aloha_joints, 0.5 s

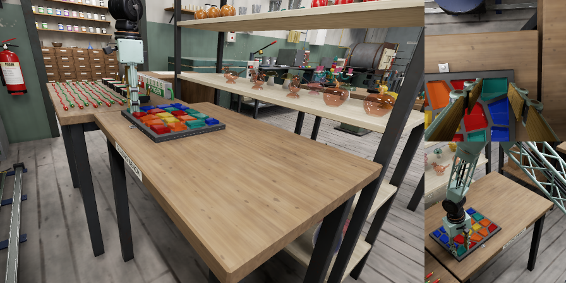R joints -21 45 116 0 18 31, 670 242 847, 0 0 -100, 19 98 0, 61. Torso joints 165. Camera 384 -637 1073, 58 72 -38, 80 -60 6
[-0.362, 0.791, 2.031, 0.001, 0.319, 0.549, 0.35, 0.165]

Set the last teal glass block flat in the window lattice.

[-0.354, 0.650, 2.018, 0.001, 0.469, 0.542, 0.58, 0.165]
